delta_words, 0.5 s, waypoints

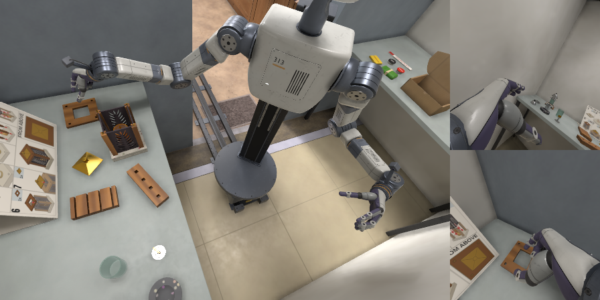R -500 697 638, -44 82 -38, -60 4 80, 32, tips 15 14 124, 15 79 125, 6 44 74, -10 40 66, -22 39 60. L 505 678 222, -98 19 -6, 2 40 92, 96, tips 15 12 123, 21 -106 124, 4 -106 125, -13 -107 122, -28 -104 102. Base. Camera 855, 10 85 52, 99 -12 0

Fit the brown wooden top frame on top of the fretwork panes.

R left 56 down 91 away 84 tipaway 5 cw 11 tipright 4 open 1t500500500i500500500m500500500r500500500l500500500 L right 0 B500500500
